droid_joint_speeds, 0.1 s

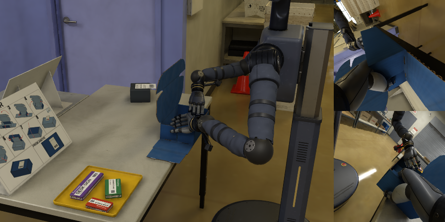R joints 32 43 -55 106 94 -64 -66, 368 -72 781, -5 22 -97, -26 94 22, 8, tips 17 39 124, 21 64 125, 4 59 125, -13 55 121, -28 57 109. L joints -13 50 -29 128 17 -20 -66, 430 157 816, 93 0 -36, 6 99 15, 0, tips 19 -40 124, 28 -54 126, 5 -51 123, -12 -47 120, -28 -50 110. Torso joints 665. Base. Camera -48 1661 1572, 30 -87 -39, -95 -32 1

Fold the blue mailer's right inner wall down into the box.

[-0.02, -0.02, -0.01, -0.05, -0.01, 0.02, -0.05, 1.00, -0.004, -0.009, 0.003, 0.000, 0.000, 0.000, 0.000, 0.000, 0.000, 0.000, 0.000, 0.000, 0.000, 0.000, 0.000, 0.01, -0.01, -0.01, 0.00, 0.00, -0.01, 0.00, 1.00, 0.000, 0.000, 0.000, 0.000, 0.000, 0.000, 0.000, 0.000, 0.000, 0.000, 0.000, 0.000, 0.000, 0.000, 0.000, -0.001, 0.000, 0.000, 0.00]
